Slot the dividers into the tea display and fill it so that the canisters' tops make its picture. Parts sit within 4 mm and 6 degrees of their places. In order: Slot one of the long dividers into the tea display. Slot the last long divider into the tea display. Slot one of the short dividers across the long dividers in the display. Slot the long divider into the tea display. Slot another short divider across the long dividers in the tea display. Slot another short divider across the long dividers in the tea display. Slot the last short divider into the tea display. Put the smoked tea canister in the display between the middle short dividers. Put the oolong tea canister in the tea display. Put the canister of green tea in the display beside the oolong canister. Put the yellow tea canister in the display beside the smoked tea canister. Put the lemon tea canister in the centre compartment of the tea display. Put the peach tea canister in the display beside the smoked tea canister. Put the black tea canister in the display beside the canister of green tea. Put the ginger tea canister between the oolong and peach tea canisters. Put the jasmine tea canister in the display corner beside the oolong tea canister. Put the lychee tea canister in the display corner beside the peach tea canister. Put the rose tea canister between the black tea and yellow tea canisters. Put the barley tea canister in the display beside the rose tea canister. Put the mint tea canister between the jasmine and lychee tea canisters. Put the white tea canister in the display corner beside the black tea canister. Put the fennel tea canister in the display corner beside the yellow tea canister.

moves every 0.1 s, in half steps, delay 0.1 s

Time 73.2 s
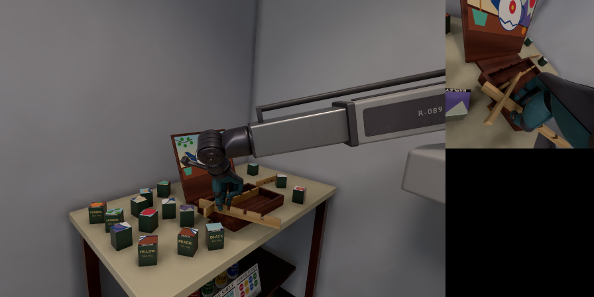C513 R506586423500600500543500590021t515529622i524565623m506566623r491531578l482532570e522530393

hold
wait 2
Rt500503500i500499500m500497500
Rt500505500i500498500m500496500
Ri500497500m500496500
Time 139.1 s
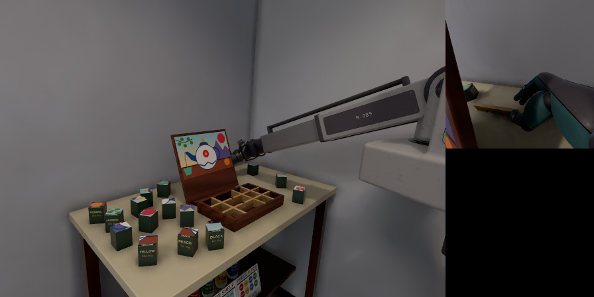C513 R494592517452559435419500559020t515530622i523565623m506565623r492532579l482532571e555557516

R491520488
R494516491
R498510496
R501504498
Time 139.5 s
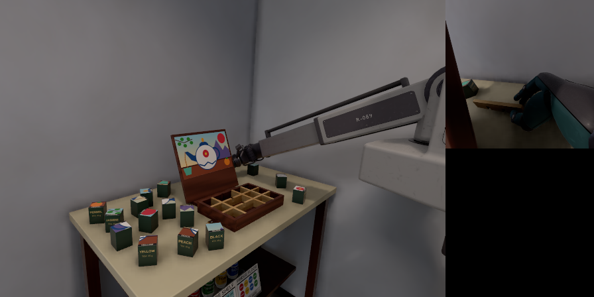C513 R491597514452559435419500559020t515530622i523565623m506565623r492532579l482532571e553561513

hold
hold
hold
Rt500502500i500494499m500496500
Rt500504500i500493499m500495500
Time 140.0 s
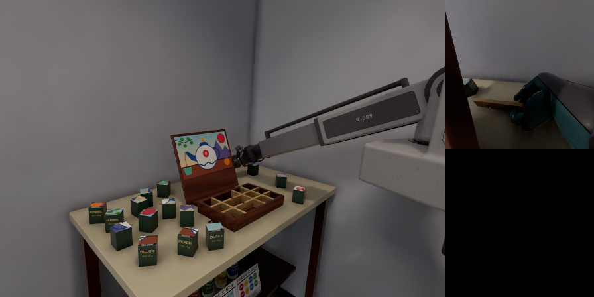C513 R491598513452559435419500559020t515530622i523565623m506565623r492532579l482532571e553561513

Rm500495500
Rt500504500i500495499m500495500
Rt500503500i500496499m500495500
Rt500503500i500496499m500495500
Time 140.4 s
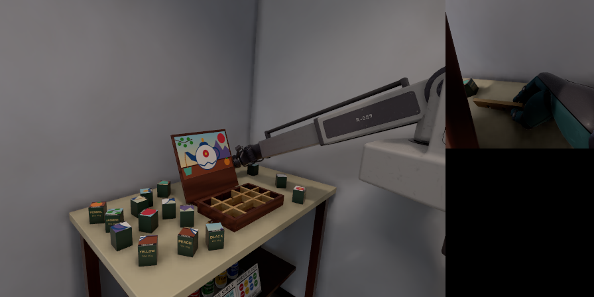C513 R491598513452559435419500559009t515534622i523558622m506559623r492532579l482532571e553561513

Rt500501500i500496499m500495500
Ri500501500m500499499
Rt500506498i500499500m500498498r500499498l501500499
Rt501511496i499497499m500496497r500499496l501499497
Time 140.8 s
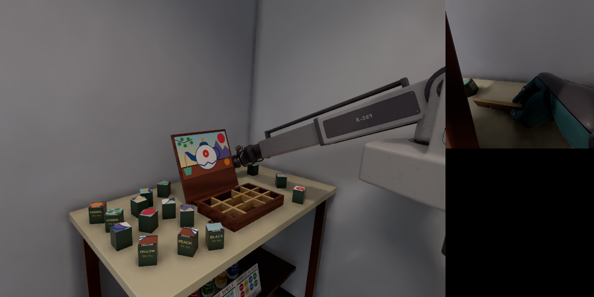C513 R491598513452559435419500559007t515534622i524556622m506556623r492532579l482532571e553561513

Rt501512495i499495498m500494497l502499496
Rt501511496i499494498r500499496l502499496
Rr500499496l502500496
Rr500499496l501499496
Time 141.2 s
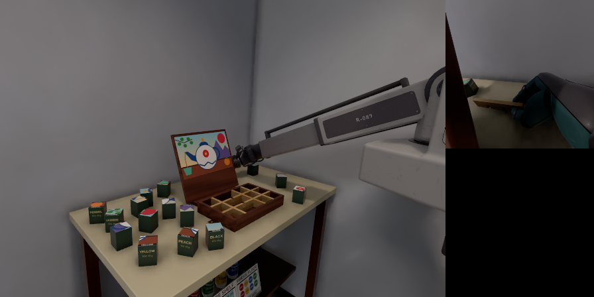C513 R491598513452559435419500559005t516537621i524556621m507556622r492530575l483531566e553561513

Rr500499496l501499496
Rr500499496l501499496
Rr500499496
R502498504r500499496l500500498
R505498506m499494498r500499496l500501498
R509496512
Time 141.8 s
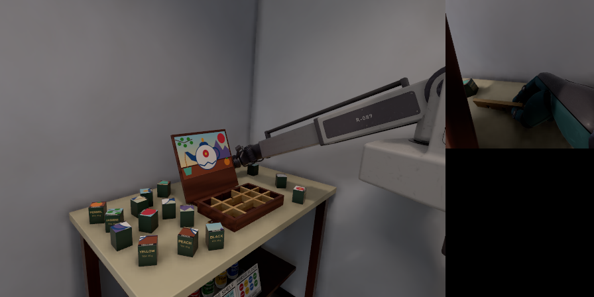C513 R491598514452559435419500559005t516536621i524556621m507556622r492529569l484530560e553561513

R514494518501500498500r500500496l500501499
R520492527502500497500
R526490535505500496500
R532486541508500496500
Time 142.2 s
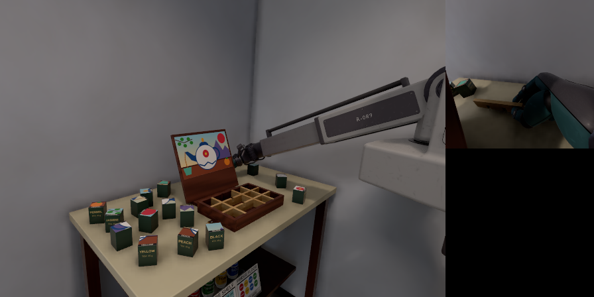C513 R494597517453560435419500559005t516536621i524556621m507556623r492528566l483531557e555560516

R535482544510500493500r500500497l501500500
R535480546510500493500
R537482548509500492500
R537488548506500495500
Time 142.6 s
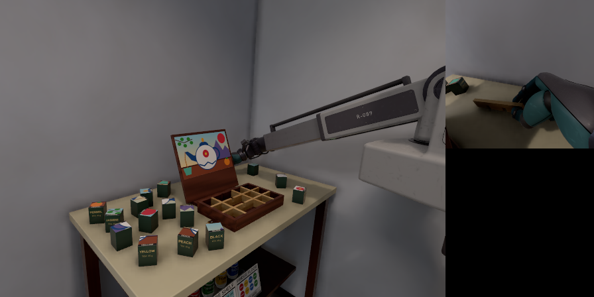C513 R501594526456566439419500559005t516536621i524556621m507556623r492528564l483531557e560555522

R537492548504500498500
R537500550
R537508548
R535514546
